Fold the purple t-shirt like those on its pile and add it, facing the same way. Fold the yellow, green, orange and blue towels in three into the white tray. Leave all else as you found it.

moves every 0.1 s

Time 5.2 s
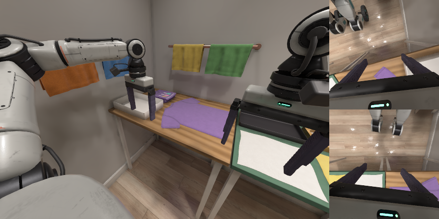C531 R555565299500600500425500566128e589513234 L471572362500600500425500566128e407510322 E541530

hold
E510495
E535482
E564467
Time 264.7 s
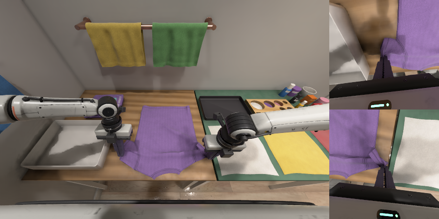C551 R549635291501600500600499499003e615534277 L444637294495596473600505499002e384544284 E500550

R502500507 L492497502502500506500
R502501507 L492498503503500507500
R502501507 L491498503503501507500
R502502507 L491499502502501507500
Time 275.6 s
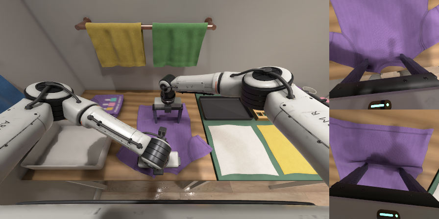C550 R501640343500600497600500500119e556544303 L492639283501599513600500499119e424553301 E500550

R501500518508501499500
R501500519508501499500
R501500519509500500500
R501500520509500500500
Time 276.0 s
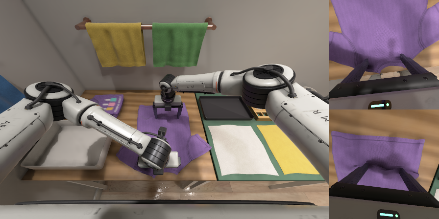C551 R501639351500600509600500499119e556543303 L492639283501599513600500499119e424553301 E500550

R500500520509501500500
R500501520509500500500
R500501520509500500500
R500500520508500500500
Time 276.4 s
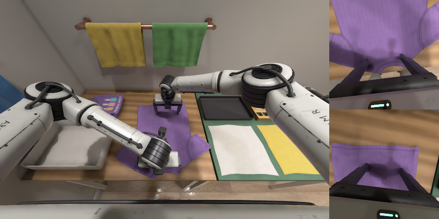C551 R501639359500598522600500499119e555543303 L492639283500599513600500499119e424553301 E500550

R500499520508500500500
R500500519508500500500
R499500518508500500500
R500500518507500500500
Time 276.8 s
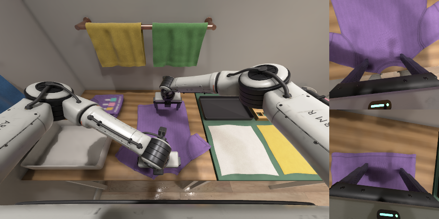C551 R501639368500594533600500499119e554543303 L492639283501599513600500499119e424553301 E500550

R500500518507500499500
R500500517506500500500
R500499516506500500500
R501500515506500500500
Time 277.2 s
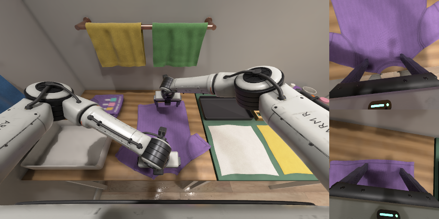C551 R501639375501591541600500499119e552544303 L492639283500599513600500499119e424553301 E500550

R500500513505500500500
R500500508503500500500
hold
hold
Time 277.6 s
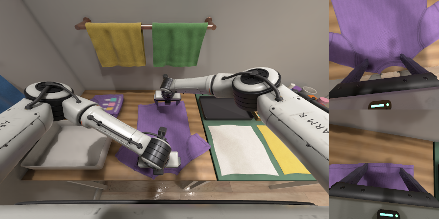C551 R501639378501589545600500499119e551545303 L492639283501599513600500499119e424553301 E500550

R501490499499500500495 L499492499499499500495
R501480497498500500490 L498483499499499500490
R502476496497500500492 L498480500499500500490
R503479494497500500496 L497481500498500500486
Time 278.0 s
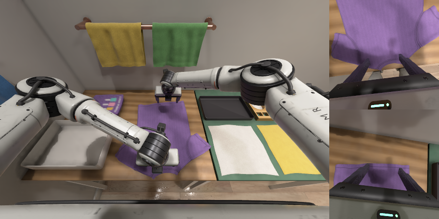C551 R502630376500591542600500499109e554540303 L491632283500599512600500499109e423550302 E500550

R505485493496500500500 L496485501498500500500
R506490491495500500490 L494491501497500501490
R508493488495500500500 L493493501497500501500
R511493486495500500493e511488500 L491493501497500501493
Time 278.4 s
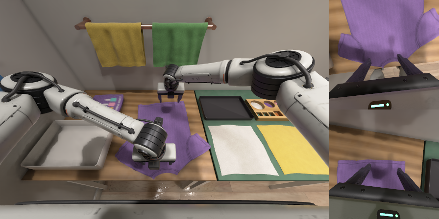C551 R505626372500593536600500499092e558536303 L488628283500600508600501499092e419546302 E500550

R514493482494500500500 L489493501496500501500
R517493480494500499493 L487494502496500501493
R520494478493501500500 L486494502496500500500
R522495476493501500493 L485495502496500500493
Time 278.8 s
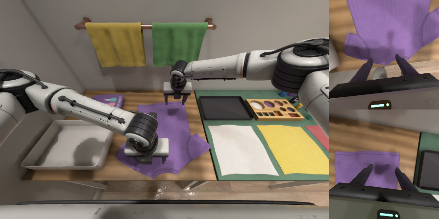C551 R513623363501596527600500499078e567530302 L482625284499600501600501499078e412544300 E500550

R523496473493500500500 L483496503496500501500
R524496472493500500492 L482496503496500501492
R524496471493500500500 L482496503496500501500
R524497470493500500493 L482497503497500501493
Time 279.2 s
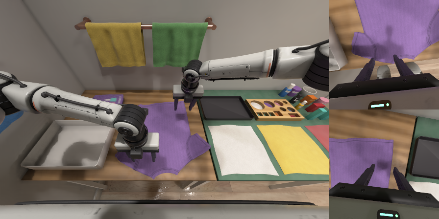C551 R524621350500598518600500499063e580527299 L474623286498600495600502499063e403542297 E500550

R523498470493500499500 L481498503497500501500
R521499471493500499494 L481499503496500501494
R518500472493500500500 L482499504496499501500
R516501473494500500496 L483500503496499501496
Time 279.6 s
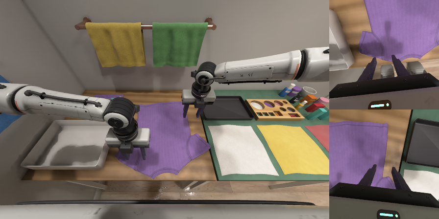C551 R532620338500600509600500499057e590525295 L467622287497599490600503500057e395541292 E500550

R514501474494500500500 L484501503496500501500
R514502474494500500496e514498492 L484502503496500501495
R513503474494500500500e513497492 L484502504496500501500
R512504474495500500496 L484503504497500501497
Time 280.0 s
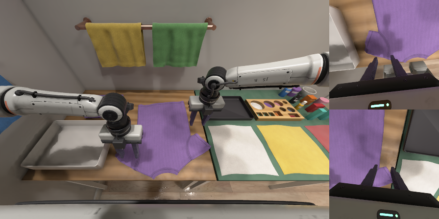C551 R538621325500600500600500499045e597524290 L459623289496599484600504499045e390541289 E500550

R511506474495500499500 L484503503497500501500
R511506475495500499496 L485503503497500500496
R510506476495500500500 L485504504497500500500
R509506476495500500497 L486505504497500501497
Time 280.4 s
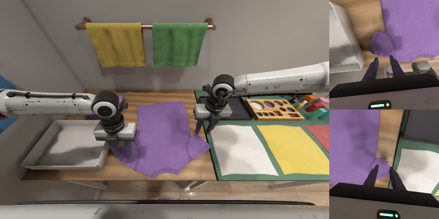C551 R543624314500600493600500499038e603525287 L452625290496598479600504499038e385542285 E500550

R508507477495500500500 L487505504497500501500
R507507478495500500497 L487505503498500500497
R507507479496500500500 L487505503498499500500
R506506482497500500500 L489504503498500501500e496498497
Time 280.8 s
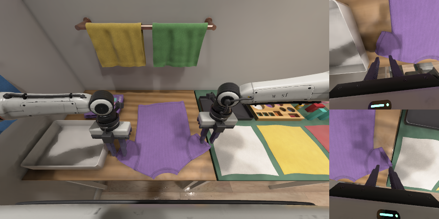C551 R546627305500599487600500499035e607527284 L447627292495597476600505500035e382542282 E500550

R503504489 L493503502e498497499
L498501501500500500500
R500500500
hold
hold
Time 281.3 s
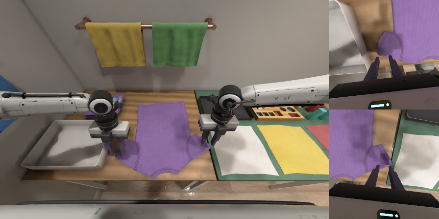C551 R547627303500599486600500499035e608527283 L445628292495597475600505499035e382542282 E500550

R499500501 B500500499
L501500500 B500500496
R499500501 L502500501 B500500494
R498500501499499500500 L503500502500501500500 B500500492
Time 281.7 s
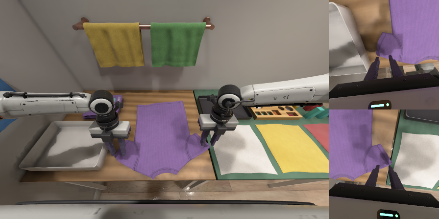C551 R546627303500599486600500499035e607527284 L446628292495597475600505499035e382542282 E500550

R496500502 L503500502 B500500489
R495500503500499500500 L503500502500501500500 B500500487
R494500503501498500500 L503500502500501500500 B500500485
R493500504500497500500e492497506 L503500502500501500500 B500500483
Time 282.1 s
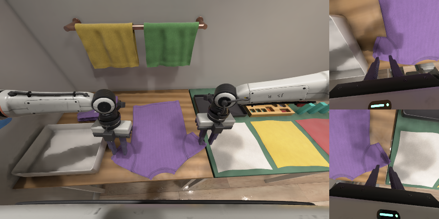C551 R544627304501599486600499502035e605528285 L447628293494597475600505497035e383542284 E500550

R491500505500497500500 L502500501500501500500 B500500482
R490500505500497500500 L502500501 B500500481
R489500505500497500500 L502499501 B500500479
R488500506500496500500 L502499501500501500500 B500500478
